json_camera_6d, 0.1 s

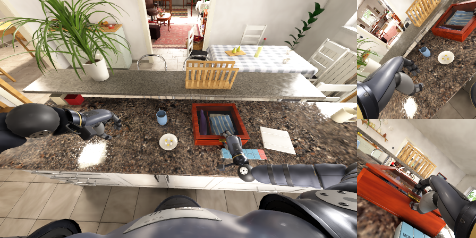R 266 117 705, -5 -9 99, -6 -99 -9, 28, tips 15 25 125, 25 68 125, 7 69 125, -10 40 66, -22 39 60. L -256 50 464, 0 62 79, -33 74 -59, 30, tips 15 -24 124, 24 -69 125, 7 -69 125, -10 -40 66, -22 -39 60. Base. Head -6 52. Camera 713, 0 -62 -78
{"right": {"position": [0.266, 0.117, 0.705], "rotation": [-0.997, 0.067, -0.047, -0.062, -0.994, -0.089], "gripper": 0.028, "thumb": [0.015, 0.025, 0.125], "index": [0.025, 0.068, 0.125], "middle": [0.007, 0.069, 0.125], "ring": [-0.010, 0.040, 0.066], "little": [-0.022, 0.039, 0.060]}, "left": {"position": [-0.256, 0.050, 0.464], "rotation": [0.945, 0.258, -0.201, -0.327, 0.741, -0.586], "gripper": 0.030, "thumb": [0.015, -0.024, 0.124], "index": [0.024, -0.069, 0.125], "middle": [0.007, -0.069, 0.125], "ring": [-0.010, -0.040, 0.066], "little": [-0.022, -0.039, 0.060]}, "base": [0.000, 0.000, 0.000], "head": [-0.099, 0.902]}

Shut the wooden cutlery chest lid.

{"right": {"position": [0.266, 0.119, 0.709], "rotation": [-0.997, 0.067, -0.047, -0.062, -0.994, -0.088], "gripper": 0.027, "thumb": [0.015, 0.025, 0.125], "index": [0.024, 0.068, 0.125], "middle": [0.006, 0.068, 0.126], "ring": [-0.010, 0.040, 0.066], "little": [-0.021, 0.039, 0.060]}, "left": {"position": [-0.256, 0.050, 0.464], "rotation": [0.945, 0.258, -0.201, -0.327, 0.741, -0.586], "gripper": 0.030, "thumb": [0.015, -0.025, 0.124], "index": [0.023, -0.070, 0.125], "middle": [0.007, -0.070, 0.125], "ring": [-0.010, -0.040, 0.066], "little": [-0.021, -0.039, 0.059]}, "base": [0.000, 0.000, 0.000], "head": [-0.099, 0.902]}
